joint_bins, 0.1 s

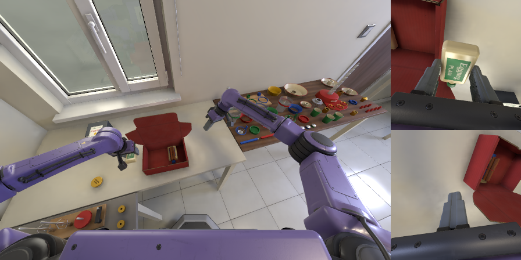R joints 76 29 100 72 -52 -89 25, 580 -61 169, -9 46 -88, -62 67 41, 0. L joints 78 81 85 127 -92 -84 87, 441 324 136, 27 6 -96, -22 98 0, 51. Torso joints 813. Base. Head 0 52. Camera 125 0 722, 62 0 -78, 0 -100 0

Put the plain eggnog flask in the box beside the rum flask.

128 128 128 129 128 128 128 0 130 112 128 124 131 120 142 113 128 128 128 128 128 128
